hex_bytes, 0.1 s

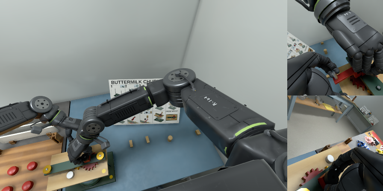R -230 567 139, 0 100 0, -81 0 -59, 22, tips 12 21 104, 21 56 105, 5 55 105, -8 34 55, -18 33 49. L -262 564 201, 11 88 -45, -97 0 -24, 40, tips 12 -13 104, 20 -65 106, 5 -66 105, -8 -33 55, -18 -33 50. Base. Camera 809, 0 79 62, 100 0 0

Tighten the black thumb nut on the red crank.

8067F480A7FC804A2FEE0800800800800800800800800800800800800800800800800800800800800800812800800800800800800800800800800800800800800800800800800
